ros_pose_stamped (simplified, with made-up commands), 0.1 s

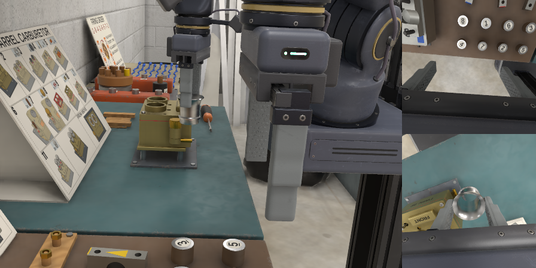R 322 97 940, 0 1 -100, 26 97 1, 50. L 260 587 988, 0 0 -100, 0 -100 0, 110. Base. Camera 331 936 1128, -4 -95 -30, -100 3 5
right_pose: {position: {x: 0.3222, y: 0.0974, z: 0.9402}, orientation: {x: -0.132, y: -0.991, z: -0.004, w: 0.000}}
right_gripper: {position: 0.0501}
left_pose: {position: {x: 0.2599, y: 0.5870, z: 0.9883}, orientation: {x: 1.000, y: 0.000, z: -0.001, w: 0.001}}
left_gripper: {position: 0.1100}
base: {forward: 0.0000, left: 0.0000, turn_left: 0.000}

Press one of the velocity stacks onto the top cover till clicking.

right_pose: {position: {x: 0.3504, y: 0.0587, z: 0.9585}, orientation: {x: -0.132, y: -0.991, z: -0.002, w: 0.001}}
right_gripper: {position: 0.0401}
left_pose: {position: {x: 0.2598, y: 0.5871, z: 0.9883}, orientation: {x: 1.000, y: 0.000, z: -0.001, w: 0.000}}
base: {forward: -0.0001, left: 0.0002, turn_left: 0.000}
